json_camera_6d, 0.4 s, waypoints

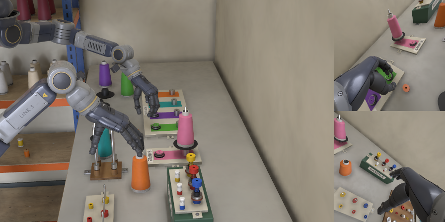R -130 98 1256, 1 91 42, 100 -4 6, 96, tips 15 -12 123, 21 106 124, 4 106 125, -13 107 122, -28 104 102. L -83 4 1858, -6 96 27, -90 -17 39, 29, tips 15 -24 124, 24 -69 125, 6 -69 126, -10 -40 65, -21 -39 58. Base. Camera 1693, -1 -91 -41
{"right": {"position": [-0.130, 0.098, 1.256], "rotation": [-0.069, -0.414, 0.908, 0.998, -0.037, 0.058], "gripper": 0.096, "thumb": [0.015, -0.012, 0.123], "index": [0.021, 0.106, 0.124], "middle": [0.004, 0.106, 0.125], "ring": [-0.013, 0.107, 0.122], "little": [-0.028, 0.104, 0.102]}, "left": {"position": [-0.083, 0.004, 1.858], "rotation": [-0.421, 0.219, -0.880, -0.905, -0.169, 0.391], "gripper": 0.029, "thumb": [0.015, -0.024, 0.124], "index": [0.024, -0.069, 0.125], "middle": [0.006, -0.069, 0.126], "ring": [-0.010, -0.040, 0.065], "little": [-0.021, -0.039, 0.058]}, "base": [0.000, 0.000, 0.000]}

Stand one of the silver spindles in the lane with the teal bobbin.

{"right": {"position": [-0.130, 0.098, 1.255], "rotation": [-0.069, -0.415, 0.907, 0.998, -0.038, 0.058], "gripper": 0.096, "thumb": [0.015, -0.012, 0.123], "index": [0.021, 0.106, 0.124], "middle": [0.004, 0.106, 0.125], "ring": [-0.013, 0.107, 0.122], "little": [-0.028, 0.104, 0.102]}, "left": {"position": [-0.125, 0.069, 1.716], "rotation": [-0.578, -0.054, -0.814, -0.779, -0.260, 0.570], "gripper": 0.029, "thumb": [0.016, -0.025, 0.124], "index": [0.024, -0.069, 0.125], "middle": [0.006, -0.069, 0.126], "ring": [-0.010, -0.040, 0.065], "little": [-0.022, -0.040, 0.059]}, "base": [0.000, 0.000, 0.000]}
